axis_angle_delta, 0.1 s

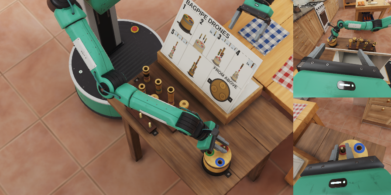R 912 -152 123, 63 37 -68, 51 -86 0, 22. L 693 154 381, 18 -89 -42, -96 -8 -25, 110. Camera 1273 -771 1952, -36 27 -89, 68 74 -5

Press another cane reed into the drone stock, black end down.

right position: 0.0 0.0 -0.1; rotation: 0.32 0.94 0.11 0.1
left position: 0.0 0.0 0.0
